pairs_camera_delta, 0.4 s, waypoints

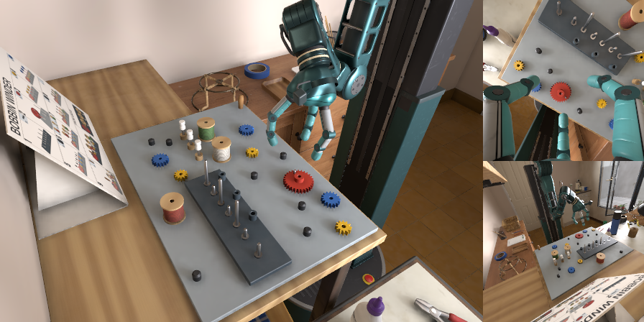R 120 -40 736, -16 87 47, -56 -47 68, 88, tips 0 -52 153, 45 26 153, -45 26 153. Base. Camera 1537, 1 -75 -66

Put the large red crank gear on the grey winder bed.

position x=+4 y=-4 z=+0 rotation rx=-0.4 ry=-0.5 rz=+0.5 grip=+1 thumb thumb_x=+0 thumb_y=-1 thumb_z=-1 index index_x=+0 index_y=+0 index_z=+0 middle middle_x=+0 middle_y=+0 middle_z=+0 | base forward=-2 left=+0 turn_left=+0.0
